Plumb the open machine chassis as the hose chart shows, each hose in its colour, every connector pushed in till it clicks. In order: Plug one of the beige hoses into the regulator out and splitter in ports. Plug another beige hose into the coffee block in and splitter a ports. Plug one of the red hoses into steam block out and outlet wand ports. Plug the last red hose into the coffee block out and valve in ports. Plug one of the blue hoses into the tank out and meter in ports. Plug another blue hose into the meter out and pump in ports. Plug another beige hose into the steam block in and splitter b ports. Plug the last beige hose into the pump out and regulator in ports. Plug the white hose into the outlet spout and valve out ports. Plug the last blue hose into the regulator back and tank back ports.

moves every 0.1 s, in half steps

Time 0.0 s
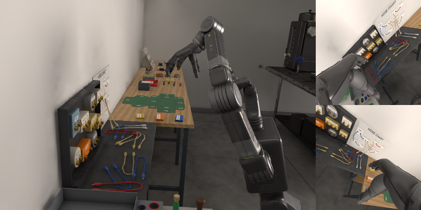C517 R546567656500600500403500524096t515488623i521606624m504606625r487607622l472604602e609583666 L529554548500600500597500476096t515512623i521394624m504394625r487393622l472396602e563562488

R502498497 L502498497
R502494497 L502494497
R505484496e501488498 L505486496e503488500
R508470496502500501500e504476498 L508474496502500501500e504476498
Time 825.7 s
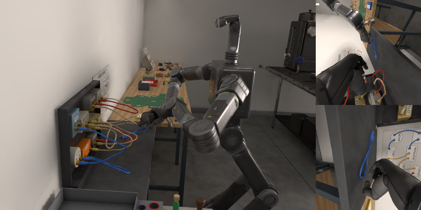C517 R485666677468572562411500454009t517529606i518564607m506544574r490540566l479539560e537590724 L493630587428569502498500400013t517472606i517433608m506457574r490460566l479461560e547599488

R502526501492482497500t500500501i500501500m500500501l500500501
R503520500495486496500i500501500r499500500
R500516500497490498500t500499500
R500514500
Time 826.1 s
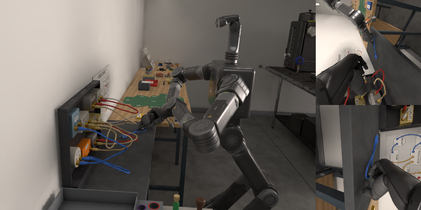C517 R485670677465574557415501447009t517529607i518564607m506544575r490540566l478539560e540590726 L494630587428569502498500400013t517472606i517433608m506457574r490460566l479461560e547599488

R500508500
Rl500500499
Ri500501501
Rt501500501
hold
Rt500505501i500496501
hold
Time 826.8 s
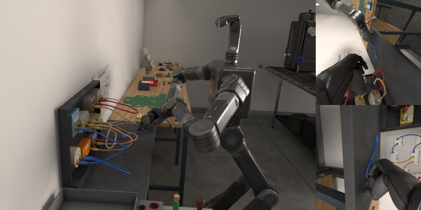C517 R484671677464575556416500446008t517530606i518564608m506544575r490540566l478539559e540590726 L494630587428569502498500400013t517472606i517433608m506457574r490460566l479461560e547599488

Ri501495500
Rt501502500i501495500
Ri501495500
Rt500502499i500495500
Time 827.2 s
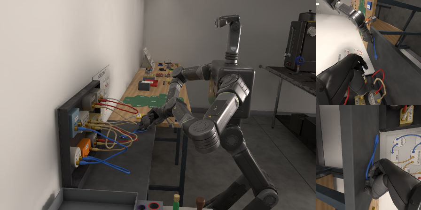C517 R484671676464575556416500446001t517535607i519558608m506544575r490540566l478539559e540590726 L494630587428569502498500400013t517472606i517433608m506457574r490460566l479461560e547599488

Ri500495500
Rt500503500i500495500
Rt500503500l501500500
Rt500503500i500496500
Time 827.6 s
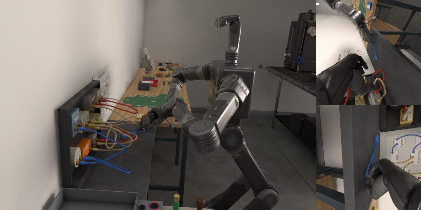C517 R484671676464575556416500446000t517537607i519554608m506544575r490540566l478539559e540590726 L494630587428569502498501400013t517472606i517433608m506457574r490460566l479461560e547599488

Rt500504500i500495500
Rt500505500i501495499
Rt500501499i500498499
Rt501507495i502493495m500500498r500500499l500500499
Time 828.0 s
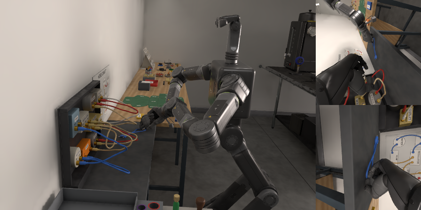C517 R484671676464575556416500446000t517538608i519554609m506544575r490540566l479539559e540590726 L494630587428569502498501400013t517472606i517433608m506457574r490460566l479461560e547599488

Rt502513492i503487492m500500497r500500497l500500497
Rt502517489i503484489m500500497l501500497
R503498502t502516490m500500497r500500497
R502486501m500500497r500500497l501501498e497490500
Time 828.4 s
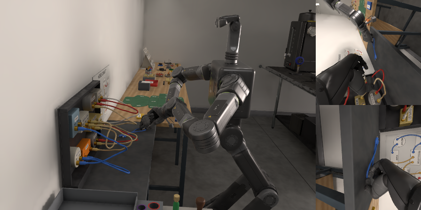C517 R484671676464575556416500446000t518538607i519554608m507544571r490540563l479539557e540590726 L494630587428569502498501400013t517472606i517433608m506457574r490460566l479461560e547599488

R497468498t502516490m500500497l501500498e496480502
R492452491499502502500t501512493i502488493m500500497r500500497l500500498e495474504
R485438484496504499500t501508496i501492496m500500497l500500498
R479426475491504498500i501492495m500500497r500501497l500500498
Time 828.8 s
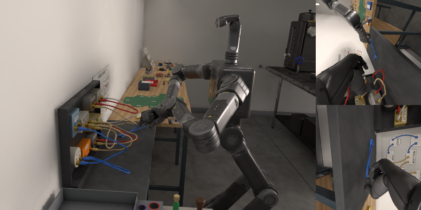C517 R483663675465575556415500447000t517538607i519553609m507544567r490540560l479540554e539585727 L494630587428569502498500400013t517472606i517433608m506457574r490460566l479461560e547599488

R472416467488506499500m500500497l500501498
R467414463487508498500m500500497r500501498e478460489
R466416462485508496500m500501498r500501499l500501499e476460485
R464416461482510497500r500501499l500501499e476460482
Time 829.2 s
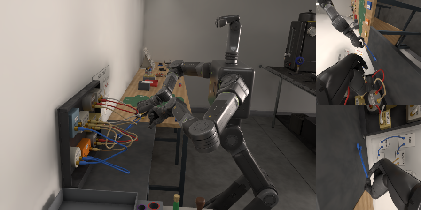C517 R476646668469581550413496451000t517538607i519553609m507544564r490541557l478541552e536578726 L494631587428569502498500400013t517472606i517433608m506457574r490460566l479461560e547599488

R464416458481510499500m500501499r500501499e478462483
R464418458483508500500r500501499l500501499
R462418457484508498500r500502499
R462418457486508499500
